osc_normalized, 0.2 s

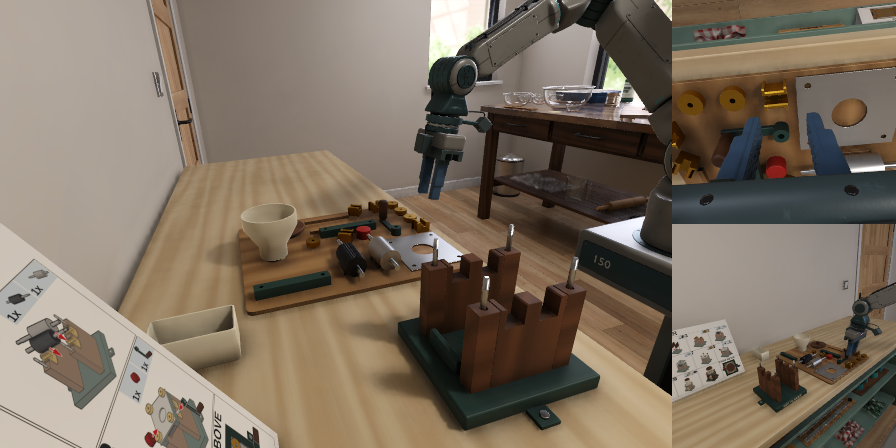R 434 -269 101, 18 0 -98, 4 100 1, 37. Base. Camera 824 374 342, -25 -89 -39, -95 30 -6

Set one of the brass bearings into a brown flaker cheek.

[-0.013, -0.037, -0.011, -0.001, 0.005, 0.001, 0.33, 0.000, 0.000, 0.000]
